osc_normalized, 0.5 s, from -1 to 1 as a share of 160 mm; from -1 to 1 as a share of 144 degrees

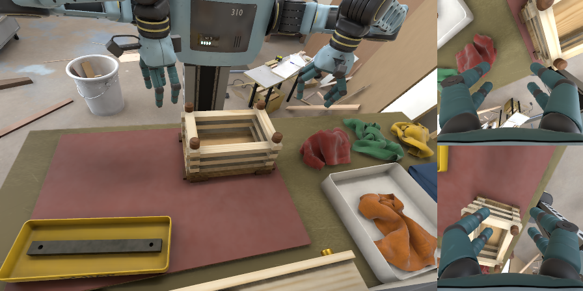R 351 -189 239, 0 1 -100, -94 -34 -1, 59, tips 19 -38 131, 19 37 131, -19 38 131, -19 -38 131. L 375 222 238, 2 0 -100, -46 -89 0, 60, tips 18 38 131, 19 -38 131, -19 -38 131, -19 38 131. Base. Camera 790 -162 551, -62 20 -76, 17 98 12

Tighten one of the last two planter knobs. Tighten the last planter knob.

[0.100, -0.252, 0.008, 0.000, 0.002, 0.106, -0.07, 0.000, 0.000, 0.000, 0.000, 0.000, 0.000, 0.000, 0.000, 0.000, 0.000, 0.000, 0.000, -0.042, 0.065, 0.005, 0.001, 0.002, 0.039, -0.07, 0.000, 0.000, 0.000, 0.000, 0.000, 0.000, 0.000, 0.000, 0.000, 0.000, 0.000, 0.000, 0.000, 0.000, 0.000]
